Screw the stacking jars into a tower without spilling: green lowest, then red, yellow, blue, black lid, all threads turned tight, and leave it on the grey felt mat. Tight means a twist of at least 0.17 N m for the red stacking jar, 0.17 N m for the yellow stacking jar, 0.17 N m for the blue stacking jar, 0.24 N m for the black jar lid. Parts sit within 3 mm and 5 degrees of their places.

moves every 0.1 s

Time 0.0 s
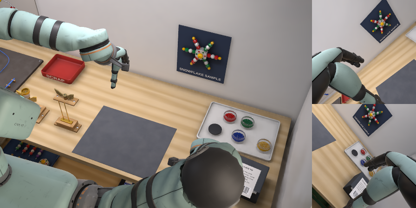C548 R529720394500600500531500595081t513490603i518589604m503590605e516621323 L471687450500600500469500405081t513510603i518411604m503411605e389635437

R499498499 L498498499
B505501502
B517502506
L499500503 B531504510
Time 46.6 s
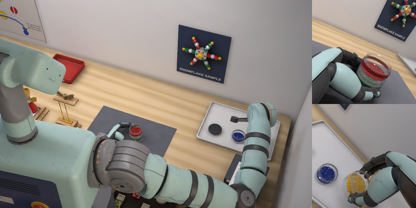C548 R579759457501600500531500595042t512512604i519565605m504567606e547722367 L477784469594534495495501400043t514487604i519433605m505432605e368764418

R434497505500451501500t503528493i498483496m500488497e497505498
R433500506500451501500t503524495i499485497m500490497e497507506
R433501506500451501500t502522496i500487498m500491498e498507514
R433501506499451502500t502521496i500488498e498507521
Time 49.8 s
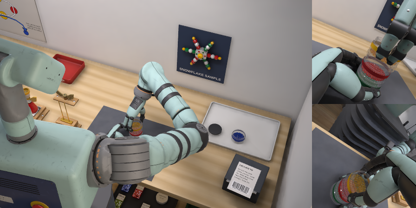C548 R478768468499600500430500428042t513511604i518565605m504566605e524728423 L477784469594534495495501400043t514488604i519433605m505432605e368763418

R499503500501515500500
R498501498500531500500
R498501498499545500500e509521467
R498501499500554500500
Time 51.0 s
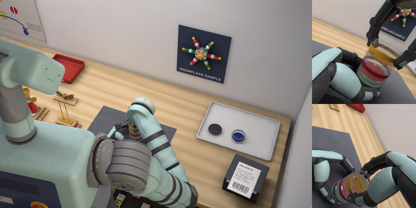C548 R477768469499600499492500600042t513511604i518566605m504567605e515755389 L477784469594534495494501400043t514488604i519433605m505432605e368764418

R499501501501550499500
R499500500500539499500t502522496i499487498m500491498
R500500500500522499500t501508500i500496500m500497500
Rt500499500i500501500m500501500
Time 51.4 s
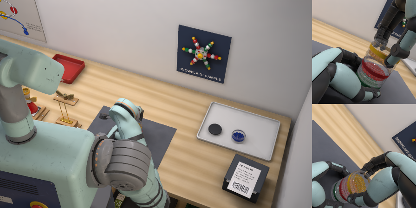C548 R477768469500600500538500592044t512510605i518566605m504567605e495762389 L477784469594534495494501400043t514488604i519433605m505432605e368764418

Rt500499500i500501500
R499501499500497500500t501499500i500502500m500502500
R499500499500485500500t501498500i500502500m500502500
R500499499500470500500t500494500i500506500m500506500
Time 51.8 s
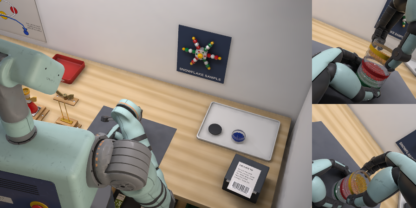C548 R477769469500600500523500597049t513508604i518569605m504570605e499761389 L477784469594534495494501400043t514488604i519433605m505432605e368764418

R500498499500456500500t500495500
R500498498500446501500t500498500i500503500m500503500
R500498498500442501500
R500497498500442501500t500501500e538470513
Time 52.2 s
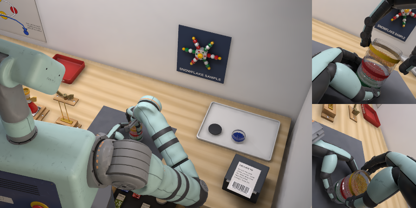C548 R477769469501600500445501584056t513504604i518573605m504574605e522750390 L477784469594534495495501400043t514488604i519433605m505432605e368764418

R501497499500442501500
R500497499500442502500e515477530
R500497499499442501500
R500497500499442501500e498479542 Lt504462487m498515496
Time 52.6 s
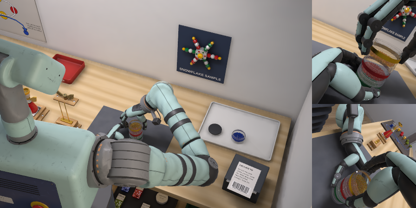C548 R478769468501600500401501511056t513505604i518573605m504574605e530740402 L477784469594534495495501400043t514488604i519433605m505432605e368764418

R500497500500441501500
R500497500500443500500t500503500i499496500m500497500
R500497500500451500500t500509500i499494500m500492500
R500497500500461500500t500506500m500493500
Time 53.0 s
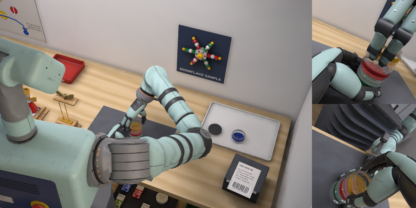C548 R478769468499600501422500437047t513509605i517569605m504569605e527730419 L477784469594534495495501400043t515488605i519433605m503432605e368764418

R500498500500478499500t500499500i500495500m500495500
Rt499500500i500498500m500499500
Rt499515498i500492499m500496499
R499498499500499500500t501530494i500484497m500491498
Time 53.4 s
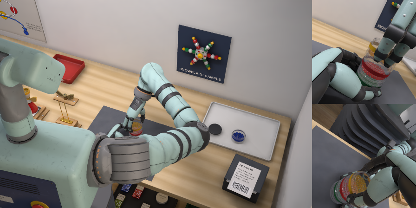C548 R478769468500600501430500428043t513510604i518566605m503567605e525727423 L477784469594534495495501400043t516488605i519433605m503432605e368764418

Rt503539488i500477494m500487496 Lt501462487
Rt503537488
Rt503538487i499475493m501484496
hold
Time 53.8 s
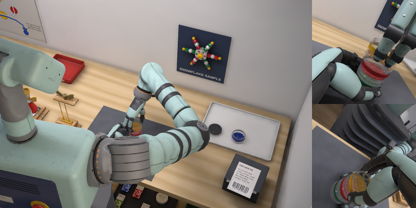C548 R478769469500600501431500428041t514512605i519565605m503567605e525727424 L477784469594534495495501400043t515488605i519433605m503432605e368764418

Rt501530491i498480495m501487497
Rt501523495i499486497m500491498
Rt500518497i499489499m500492499
Rt500516498i499491499m500493499
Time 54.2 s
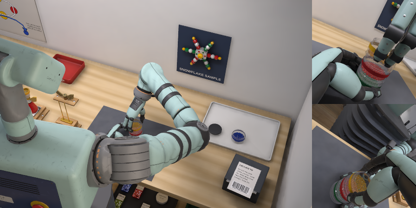C548 R478769468500600501431500428042t514511605i518565605m503567605e525727424 L477784469594534495495501400043t515488604i519433605m503432605e368764418

Rt500514498i499491499
Ri499492499m501494499
Rt500520497i500489498m501492498 Lt500462487
Rt501527494i500484496m501490497
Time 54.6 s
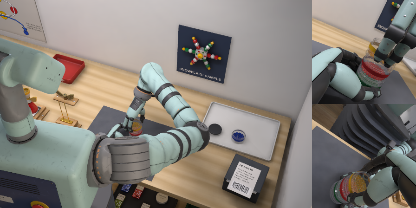C548 R478768468500600500431500428042t514511605i518565605m503567606e525727424 L477784469594534495495501400043t515488604i519433605m503432605e368764418

Rt502531492i499481496m500488497
Rt502535489i499478494m500487496
Rt503539487i499477493m501486496
Rt502531492i499481496m501488497
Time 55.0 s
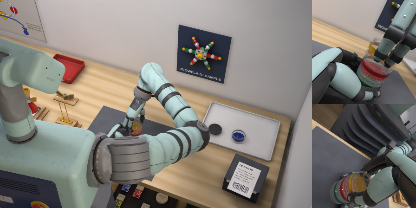C548 R478769468500600501431500428041t514512605i518565605m503566605e525727424 L477784469594534495495501400043t514488604i519433605m503432605e368764418

R499499500500501500500t501524495i499486497m501490498e498504499
R499499499500513500500t500521496i499488498m500492498e501509491
R498499499500528500500t500519497i499489498
R498499499500542500500t500517497i499490498m500493498
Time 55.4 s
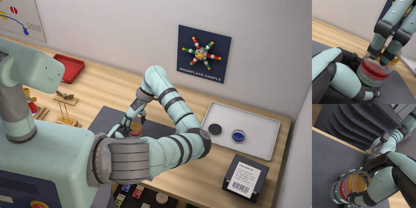C548 R478769468500600500413500451042t514511605i518565605m503566605e526730419 L477784469594534495495501400043t514488604i519433605m503432605e368763418

R498499499500552500500t500516498i500491499m501494499e511522461
R499499500500557501500t500520496i500489498m501493498
R499499500500558501500t501528493i499483496m501489497e505521457
R499499500500558500500t502537489i499477494m500486497
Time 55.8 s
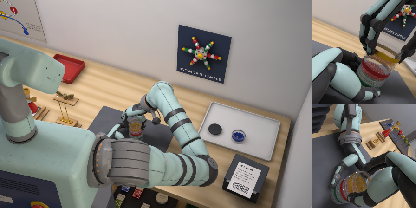C548 R477769468500600500403500524042t513511604i518565605m504567605e530739401 L477784469594534495495501400043t514488604i519433605m503431605e368763418

R499499501500558500500t503538487i499476493m500485496e494520466
R499499501501557500500e484524473
R499500501501557499500t503535489i498477494
R499499501500558499500t502531491i498480495m500487497e463528489
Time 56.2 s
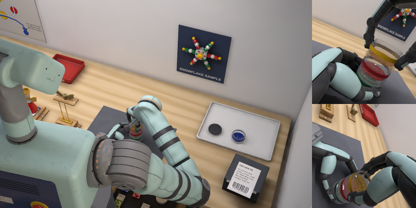C548 R477769469500600499467501594041t514512605i518565605m503567605e524749390 L477784469594534495495501400043t514488604i519433605m503431605e368764418

R500499501501558500500t501527493i499483496m500489497 Lt500463487i497525494m501516497
R500499501501551500500t500521495i499486497m501491498
R500499500500541499500t500516497i499490498m501493498
R500499500500524498500t500507500i499496500m500497500
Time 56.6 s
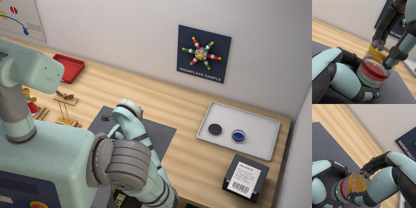C548 R477769469498600500535500594043t514511604i518566605m504567605e501760389 L477784469594534495494501400043t513487604i517433605m505432605e368763418

R500499499500508498500t500501500i499500500m499500500
Rt500499500i500501500m499501500
R500499499500498499500i500501500m500502500
R500499499500487500500t499498500i500502500m500502500
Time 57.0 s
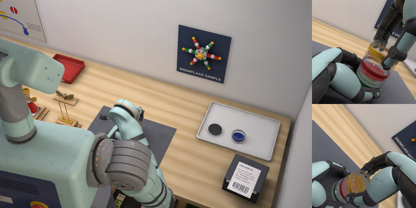C548 R477769469500600501535499594047t515509605i518568606m503569606e499761390 L477784469594534495495501400043t513487604i517432605m505432606e368763418

R500499499499473500500t499496500i500504500m500504500
R499499499499458499500t498493500i500507500m500506500
R499499499500447500500t499496500i500505500m500503500
R500499498500442501500t499499500i500501500e552467505
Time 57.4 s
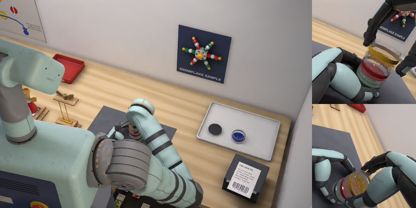C548 R477769469501600500470500595058t513504605i518574606m503574606e519752389 L477784469594534495495501400043t513487604i517433605m505432606e368763418

R500498498500441501500
R500498499500441501500t499501500e526472521
R500497500499442501500e513477529
R500497500499441501500t500501500
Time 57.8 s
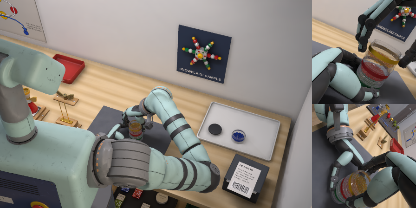C548 R477769468501600500407501537056t513505605i518573606m503574606e531740397 L477784469594534495495501400043t513487604i517433605m505432606e368764418

R500497500500441501500e498480541
R500497500500441501500
R500498500499442500500t500501500m500498500
R500497500499449500500t500506500i500494500m500493500
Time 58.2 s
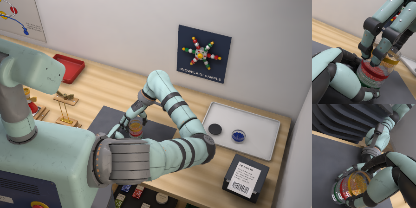C548 R478769468500600500412500453054t513506605i518573606m503573606e529731415 L477784469594534495495501400043t513487604i517433605m505432606e368764418

R500497500500459500500t500511500i500489500m500489500
R500497500500474500500t500508500i500496500m500498499
Rt501519497i499491498m501497498
R499498500t501532492i499483496m501492497
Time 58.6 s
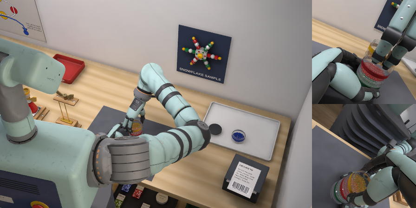C548 R478769468500600500430500428043t514511605i518566605m503568605e526726424 L477784469594534495495501400043t513487604i517433605m505432606e368764418

Rt502535489i499479495m501489497
Rt502537488i500476494m500486497
Rt502537487i500475493m500484496
hold
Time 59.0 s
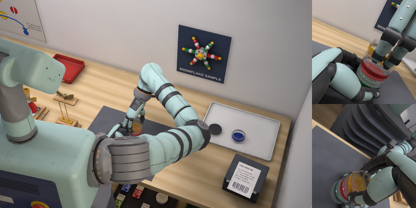C548 R478769468500600500430501428041t514512605i519565605m503567605e526726424 L477784469594534495495501400043t513487604i517433605m505432606e368764418

Ri498476494
Rt502536488i498478494m501486497
Rt501535489i498479495m501487497
Rt501532491i499481496
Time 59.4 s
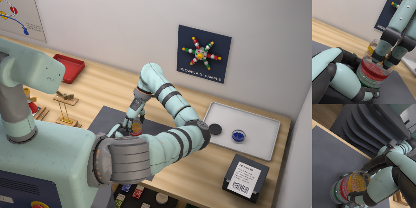C548 R478769468500600500430500428042t514512605i518565605m503567605e526726424 L477784469594534495495501400043t513487604i517433605m505432606e368764418

Rt500529492i499483496m501489497
Rt500527493i499484497m501489498
R499498499500512500500t500526494m501490498e502508491
R498498499500528500500t500527494
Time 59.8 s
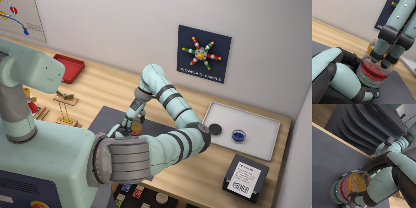C548 R478769468500600500421500438042t513511605i518565605m504567605e526728422 L477784469594533495494501400043t513487604i517433605m505432606e368764418

R498499499500542500500t501526494i499485497 Lt503463487i500525494m499515496
R499499499500552501500t501522496i500488498m500491498
R499499500500556501500t501526494i499485497m500490498e511521457
R498499500500557500500t502533490i499480495m500487497
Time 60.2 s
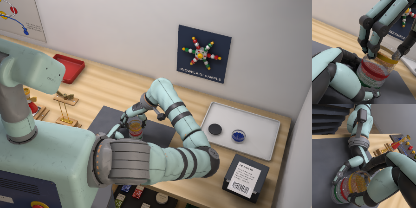C548 R477769468500600499401500513042t513511604i518565605m504567605e531735406 L477784469594534495494501400043t513487604i518433605m504432605e368764418

R498499500500558500500t503538487i499477494m500485496e502518461
R499499501501558500500e495520465
R499499501501557500500e487523473
R499499500501557500500
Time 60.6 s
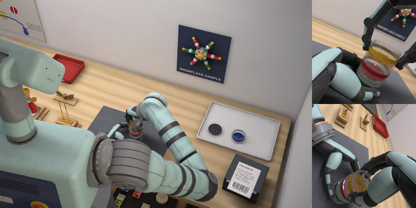C548 R477769469499600499447500585041t513512604i519565605m503567605e529744392 L477784469594534495495501400043t514487604i518433605m504432605e368763418

R499499501500558499500t503535489i498478494m501486496e465530490
R500499501500557499500t503532491i498480495m501487497
R500499500501547499500t503529492i498482496m501488497
R500499500500535499500t505526494i498484497m500488498
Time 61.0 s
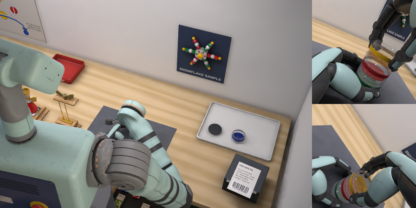C548 R477769469498600501520500598042t509512604i519565605m504568605e512756390 L477784469594533495494501400043t513487604i518432606m505432605e368763418

R500499500500523498500t507524495i498485497m500488498
R501499499500515498500t509524495i498486497
R501499499500508499500t510524495i497487497m499489497
Rt510526494i497486497m499488497
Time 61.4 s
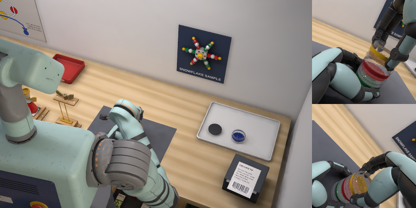C548 R477769470499600501538500593042t508512604i519565605m504568606e502760390 L477784469594533494494501400043t513487604i519432606m505432605e368763419

Rt511531492i497482496m499486497
Rt512535489i498480495m500485496
hold
Rt512535489
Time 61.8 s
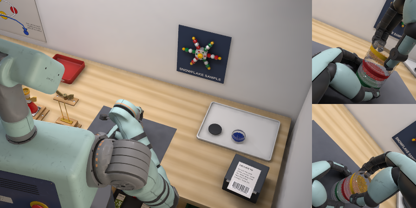C548 R477769470499600501538499593041t509512604i520564605m504568606e502760390 L477784469594533494494501400043t513487604i519432606m505432606e368763419

Rt512534489i497480495m499485496
Rt512533490i497481495
Rt513531491i497482496m499486497
Rt513530492i497483496m500487497
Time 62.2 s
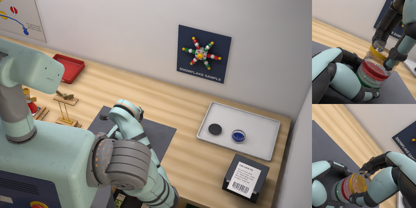C548 R477769470499600501538499593041t511512604i519565605m504568605e502760390 L477784469594533494493501400043t512487604i519432606m505431606e368763419

Rt513528492i497484496
Rt511527493i497485497m499488497
hold
Rt510528492i498484496
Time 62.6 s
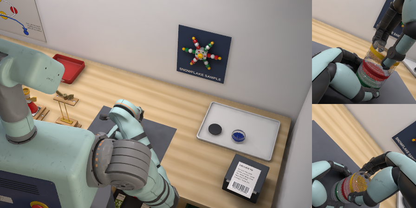C548 R477769470499600501538499593041t513512604i518565605m503568605e502760390 L477784469594533494493501400043t512487604i519432606m505431606e368763419

Rt510529492m500488497
Ri498483496 Lt505463487
Rt510531491i498482496m500487497
hold
